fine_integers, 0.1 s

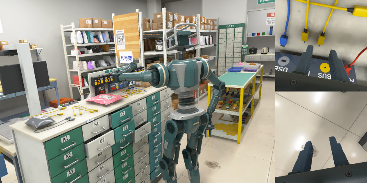R 93 -379 584, -1 -1 -100, 44 90 -1, 34. L 555 226 1111, 42 17 -89, -36 93 1, 32. Base. Camera -1167 1065 1515, 85 -47 -24, -50 -87 -6
9255,-37868,58360,-7140,-30525,137,3357,55525,22607,111113,-4941,26348,1267,3177,0,0,0

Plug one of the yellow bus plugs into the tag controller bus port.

9256,-37863,58360,-7140,-30524,134,3357,55735,22679,110763,-4883,26360,1253,3177,7,3,-1
